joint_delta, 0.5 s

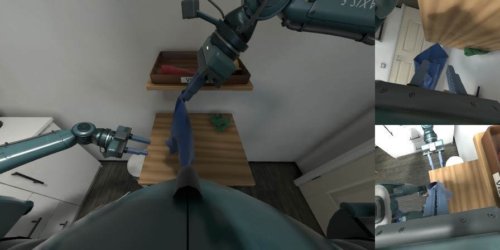R joints 115 37 -91 112 -58 63 -15, 375 0 414, 0 55 -84, 100 -1 -1, 2. L joints 45 70 -72 108 140 -47 88, 374 164 168, 0 -90 -43, 100 1 -1, 40. Torso joints 428. Base. Head 0 48. Camera 108 0 595, 67 0 -74, 0 -100 0

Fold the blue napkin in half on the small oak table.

R500500500500500500500501 B500500500 E501500
